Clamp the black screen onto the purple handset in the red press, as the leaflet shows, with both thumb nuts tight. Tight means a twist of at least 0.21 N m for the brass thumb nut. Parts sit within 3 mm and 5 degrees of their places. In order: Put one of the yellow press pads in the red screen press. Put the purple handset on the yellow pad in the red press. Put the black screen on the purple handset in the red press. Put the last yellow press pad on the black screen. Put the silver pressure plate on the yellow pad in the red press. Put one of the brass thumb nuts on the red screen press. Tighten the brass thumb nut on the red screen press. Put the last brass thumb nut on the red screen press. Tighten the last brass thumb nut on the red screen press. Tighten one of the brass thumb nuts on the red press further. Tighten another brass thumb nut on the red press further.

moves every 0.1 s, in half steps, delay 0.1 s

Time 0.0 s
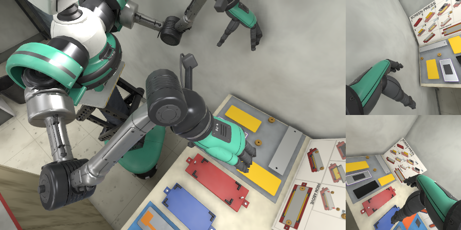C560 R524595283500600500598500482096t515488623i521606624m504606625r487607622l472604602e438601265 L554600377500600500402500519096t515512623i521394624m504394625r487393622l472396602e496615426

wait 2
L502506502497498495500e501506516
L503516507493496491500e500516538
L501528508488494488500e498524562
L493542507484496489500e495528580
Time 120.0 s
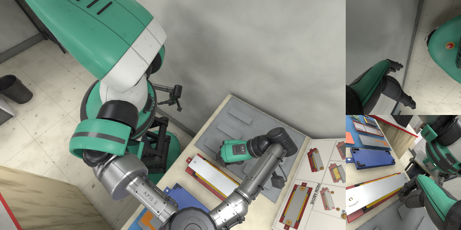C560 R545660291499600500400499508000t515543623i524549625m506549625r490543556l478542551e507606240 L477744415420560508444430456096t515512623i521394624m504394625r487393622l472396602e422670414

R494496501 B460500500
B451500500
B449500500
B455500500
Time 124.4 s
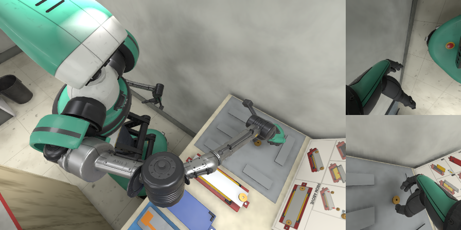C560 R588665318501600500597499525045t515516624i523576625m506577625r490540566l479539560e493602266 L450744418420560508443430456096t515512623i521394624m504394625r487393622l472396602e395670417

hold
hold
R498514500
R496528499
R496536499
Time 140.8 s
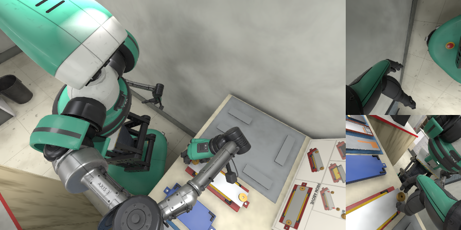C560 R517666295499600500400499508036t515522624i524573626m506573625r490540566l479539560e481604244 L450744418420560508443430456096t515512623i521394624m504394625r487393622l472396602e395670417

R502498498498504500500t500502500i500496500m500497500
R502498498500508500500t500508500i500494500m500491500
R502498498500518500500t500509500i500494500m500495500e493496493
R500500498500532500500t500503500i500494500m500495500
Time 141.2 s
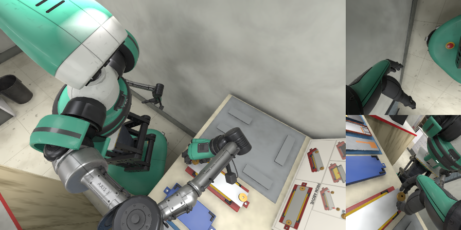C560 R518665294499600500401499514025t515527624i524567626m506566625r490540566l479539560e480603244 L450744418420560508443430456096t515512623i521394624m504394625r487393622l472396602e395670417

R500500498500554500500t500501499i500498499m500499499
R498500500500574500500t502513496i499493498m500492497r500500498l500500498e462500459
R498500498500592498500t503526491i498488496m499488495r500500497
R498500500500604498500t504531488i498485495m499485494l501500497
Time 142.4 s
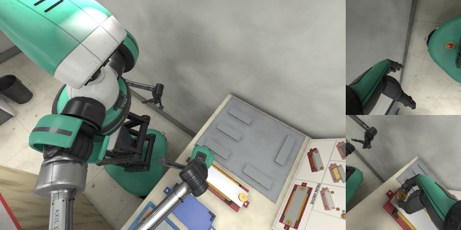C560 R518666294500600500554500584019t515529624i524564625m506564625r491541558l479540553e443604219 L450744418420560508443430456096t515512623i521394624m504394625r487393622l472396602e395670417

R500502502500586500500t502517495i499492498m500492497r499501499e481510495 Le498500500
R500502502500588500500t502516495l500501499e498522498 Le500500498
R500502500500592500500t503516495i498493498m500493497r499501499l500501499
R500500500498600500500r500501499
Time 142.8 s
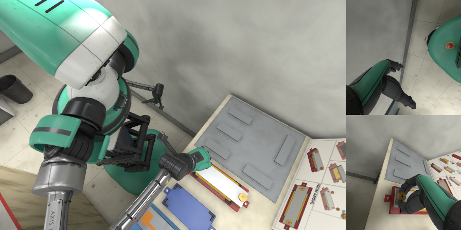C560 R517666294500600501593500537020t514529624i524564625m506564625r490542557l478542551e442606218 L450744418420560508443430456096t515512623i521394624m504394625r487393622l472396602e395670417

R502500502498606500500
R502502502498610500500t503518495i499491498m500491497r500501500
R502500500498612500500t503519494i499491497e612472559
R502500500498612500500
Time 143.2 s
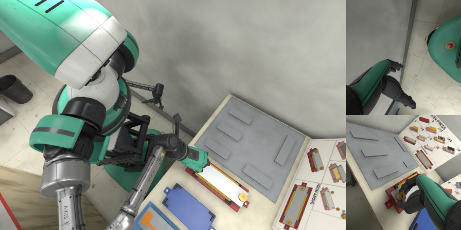C560 R517666294500600501593500462020t514529624i524563625m507564625r490543556l478542551e459602226 L450744418420560508443430456096t515512623i521394624m504394625r487393622l472396602e395670417

R502500502496612501500e607484579
R502500502498612502500t504519494m499492497e592480582
R502500502498610502500i498492498e575450587
R502500502498610502500e554428592
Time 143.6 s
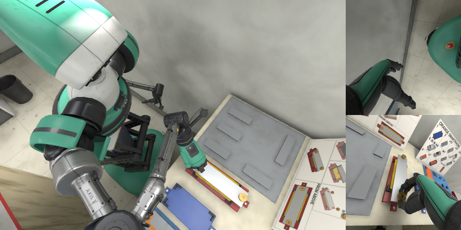C560 R518666294501600501539501408019t514529624i524563625m506564625r490543556l478542551e477596241 L450744418420560508443430456096t515512623i521394624m504394625r487393622l472396602e395671417

R500500502497608504500e539432584
R502500500500578502500e521460554
R502498500
R500500500500508502500t504517495
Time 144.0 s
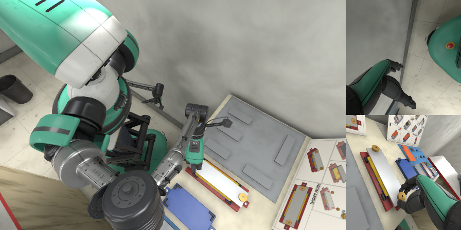C560 R518666294501600500486500401020t514529624i524564625m506564625r490543556l478542551e482587253 L450744419420560508443430456096t515512623i521394624m504394625r487393622l472396602e395670417

hold
Rt503515496i499493498m500493497
R502500500500486500500t501506499i500497499m500497499
R502500500500470500500t499500500i500501500m500501500
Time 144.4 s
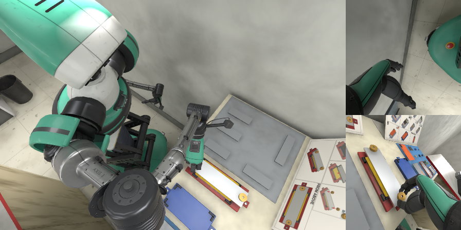C560 R518666294500600499489499401020t515529624i524564625m506564625r490543556l478542551e482587253 L450744418420560508443430456096t515512623i521394624m504394625r487393622l472396602e395670417

R502500500502440500500t500499500
R500500500500412500500t500499500i500502500m500502500
R500500500500396500500t500498500i500502500m500502500e452486447
R498500500500392500500t499496500i500505500m500504500
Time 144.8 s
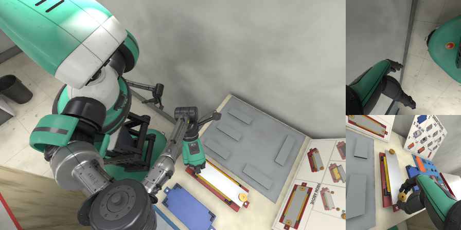C560 R518666294500600500542500409025t515526624i524566625m506567625r490543556l478542551e476585246 L450744418420560508443430456096t515512623i521394624m504394625r487393622l472396602e395670417

R498500500500390500500t499494500i500506500m500506500r500498504l500500503e427500429
R496500501500390500500t500495500r500499504l501498505e417530415
R498500502500392500500t500498500r500498507l501497505e408566408
R498500500500392500500m501501500l501498504e399584412
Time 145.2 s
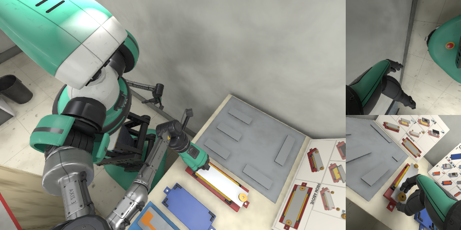C560 R518666295499600500594500465036t515521624i524572625m506572625r490541561l479540555e460590229 L450744418420560508443430456096t515512623i521394624m504394625r487393622l472396602e395670417

R499500496500394500500r500499505l500500503
R499498496502398498500r500500502l500500502
R500500498502404498500r500500502l500500502
R500500498502410500500
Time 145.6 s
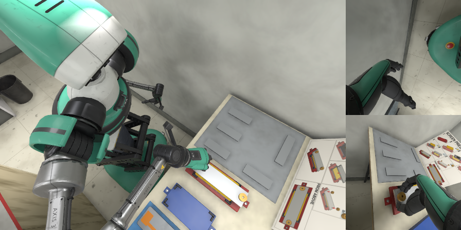C560 R517666294500600499593500536036t515521624i524572625m507573625r490540565l479539559e443602219 L450744418420560508443430456096t515512623i521394624m504394625r487393622l472396602e395670417

R500500498502414500500
R502500498504416501500
R502500500504414501500
R500498500502408500500
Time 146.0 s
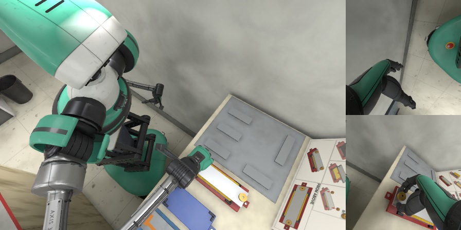C560 R518666294500600499556500583036t515521624i524572625m507573625r490540566l479539559e443604219 L450744418420560508443430456096t515512623i521394624m504394625r487393622l472396602e395670417

R500498500502400502500
R500500500502394502500
R502500502502390502500
R500498502502390502500e586498545
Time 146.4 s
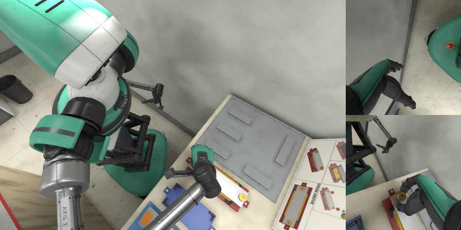C560 R518666294501600500487501599036t515521624i524572625m507573625r490540566l479539559e456605224 L450744418420560508443430456096t515512623i521394624m504394625r487393622l472396602e395670417

R500498502502390502500
R500498500500392502500e585494561
R500500502500392502500
R502500500498390502500e568494564
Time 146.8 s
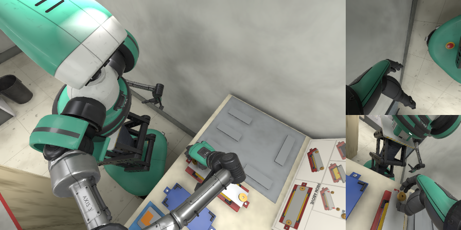C560 R518666294501600501421500562036t515521624i524572625m507573625r490540566l479539559e472604235 L450744418420560508443430456096t515512623i521394624m504394625r487393622l472396602e395670417

R500500502498390502500
R500498502498414502500
R500498502498456502500
hold
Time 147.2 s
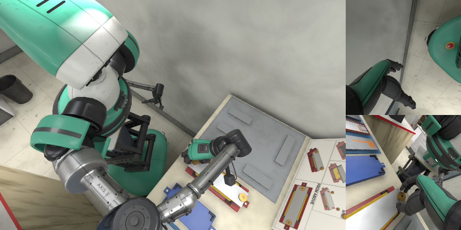C560 R518666295500600501400500509036t515521624i524572625m507573625r490540566l479539559e481604244 L450744419420560508443430456096t515512623i521394624m504394625r487393622l472396602e395671417

hold
hold
R500500500500500500500
R500500500500502500500t500505500i500495500m500494500
R498500500500504500500t500510500m500490500e498492500
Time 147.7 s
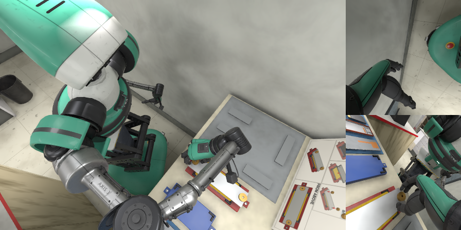C560 R518666294500600500400500509034t515522624i524571625m507571625r490540566l479539559e481604244 L450744418420560508443430456096t515512623i521394624m504394625r487393622l472396602e395671417

R498500498500512500500t500505500i500495500m500495500
R498498500500524500500t500504500i500495500m500495500
R498500500500542500500t501501500i500499500m500498500
R500498500500562500500t502511497i499496499m499494498r500500498l500500499
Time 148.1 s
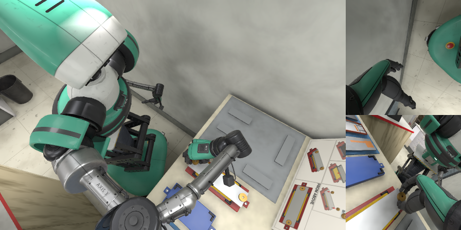C560 R518666294500600500403500525024t514527625i524565626m507565626r490540566l479539559e479604242 L450744418420560508443430456096t515512623i521394624m504394625r487393622l472396602e395670417

R500500498500584500500t503520494i499493498m499491496r500500497l501500497e457502454
R498500498500600500500t503525491i498490496m499488494
R496498499500608498500i498489497m500488495r500500497l501501497e425502437
R496498499500610498500t504524492i498489497m500487495r500500497
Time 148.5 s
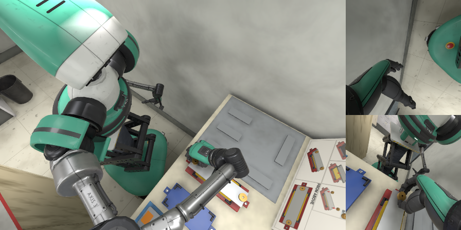C560 R518666294500600499439500579019t513530624i523564625m506564625r490540563l479540556e468604231 L450744418420560508443430456096t515512623i521394624m504394625r487393622l472396602e395671417

R498498500502612498500l500500498e412498445
R498500500502612500500t505523492m499488495r500500497l500500498
R498500500500610500500t504521493i499491497m499489496l500500498
R498500500500606498500t504519494i499492497m500490496r500501497l500501498e424498469
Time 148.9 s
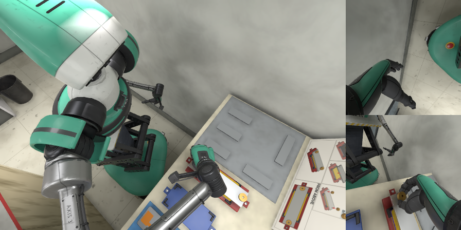C560 R518666294499600499513501599019t513530624i524564625m506564625r490540559l479540554e451604222 L450744418420560508443430456096t515512623i521394624m504394625r487393622l472396602e395671417

R498500502500600498500t504517495l500501498
R498500502500592498500i498492498m500491497r500501498
R498500502500588500500r500501498l500501498
R498500502500588500500e487518496 Le500500502
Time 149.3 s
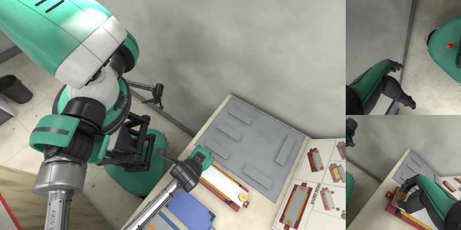C560 R517666294499600500571500570020t514530624i524564625m506564625r490541557l478541551e441604219 L450744418420560508443430456096t515512623i521394624m504394625r487393622l472396602e395670417

R500500502498590500500
R500500500498596498500t503516495r499502500
R500500502498602498500
R502500502498608498500i499492498
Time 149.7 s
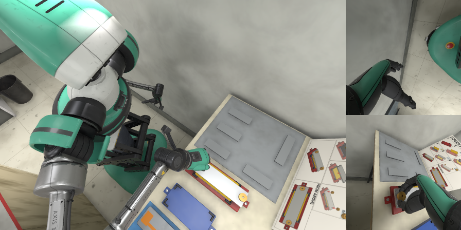C560 R517666294500600501599500510020t514530624i523565625m506564625r490543556l478542551e446605220 L450744418420560508443430456096t515512623i521394624m504394625r487393622l472396602e395670417

R502500502498612500500t503515496
R502500500498612500500
R502500500498612500500i499493498m500492497e608482573
R502500500498612502500e597486577
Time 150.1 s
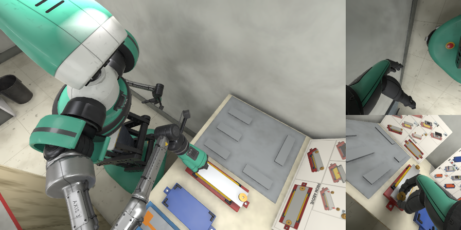C560 R517666294500600501578501437020t514529624i524564625m506563625r490543556l478542551e467601231 L450744418420560508443430456096t515512623i521394624m504394625r487393622l472396602e395670417

R502500502498612502500e583466585
R502500502498610502500t502515496i499495498m500493497e566440588
R502500502498610502500e546426589
R502498500498596502500t503515496e531442572
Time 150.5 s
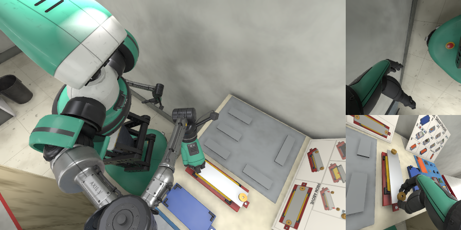C560 R518666294500600501511501401020t513529624i524564625m506564625r490543556l478542551e480591248 L450744418420560508443430456096t515512623i521394624m504394625r487393622l472396602e396670417

R502498500498556502500t504516495i499493498m500492497
Rt504517495m500491497
R500500500500502500500t504517495i498492498m499490496
hold
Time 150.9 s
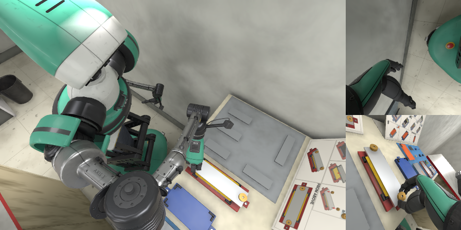C560 R518666294500600500486500401020t514529624i524564625m506564625r490543556l478542551e482588252 L450744418420560508443430456096t515512623i521394624m504394625r487393622l472396602e395670417

hold
Rt503513496i499494498m500493497r500500499
Rt502510498i499495499m501494498
R500498500500488500500t501504499i500498499m500498499
R500500500500470500500t499500500i500501500m499500500r500500501
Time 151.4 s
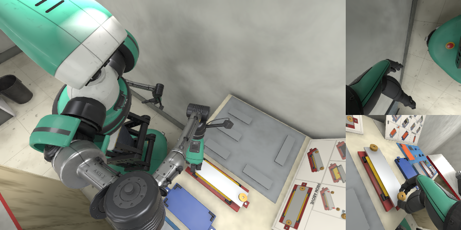C560 R518666294500600500487500401021t514529624i524565625m506564625r490543556l478542550e482588252 L450744418420560508443430456096t515512623i521394624m504394625r487393622l472396602e395670417

R502500500500440500500t500499500i500501500m499501500
R502500500500414500500t500499500i500502500m500502500e467484464
R500498498500396498500t500498500i500502500m500502500
R498498500500392498500t500496500i500504500m500505500l500500501e439488439
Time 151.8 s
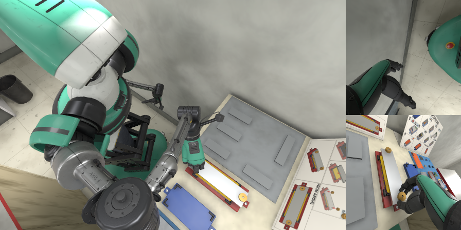C560 R518666295500600500534500406025t514527624i524567625m505566626r490543557l478542550e476586245 L450744418420560508443430456096t515512623i521394624m504394625r487393622l472396602e395670417

R498500500500392500500t500494500i500505500m501506500r500498504l500499503
R498500500500392500500r500499504e416530417
R498500500500390500500r500498506l501498505e404566407
R498500500502392498500t501500500r500500504l500499503
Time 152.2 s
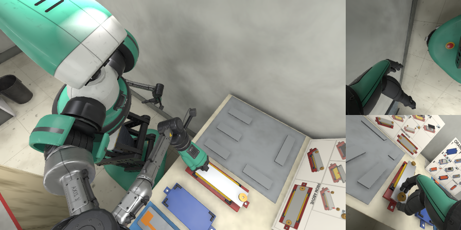C560 R518666295499600500590500456036t514521624i524572625m506572626r490542560l478541553e460591229 L450744418420560508443430456096t515512623i521394624m504394625r487393622l472396602e395670417

R500500498502396498500r500500502l501498503e400578433
R498500498502398498500r500500502l501499503
R501500496500404500500
R500498498502410500500
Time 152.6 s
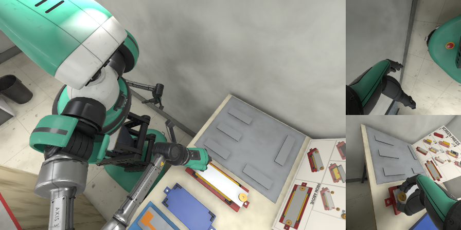C560 R517666294500600499596500528036t515522624i524572625m506573626r490541564l479539558e443603219 L450744418420560508443430456096t515512623i521394624m504394625r487393622l472396602e395670417

R502500498502414500500r500499501l500500501
R502500498504416501500
R502500498504416501500r500499501e518518503 Le500500498
R500498500502410500500
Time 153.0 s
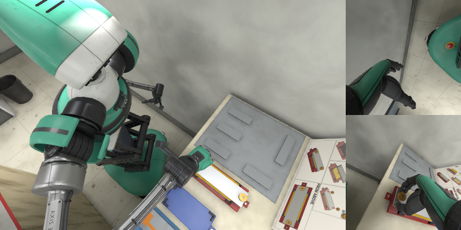C560 R517666294500600499562501578036t515522624i524572625m506573626r490540565l479539559e443605219 L450744418420560508443430456096t515512623i521394624m504394625r487393622l472396602e395670417

R500500500502400502500
R502498500502392502500
R502498500502390502500
R500498502502390500500e588502545
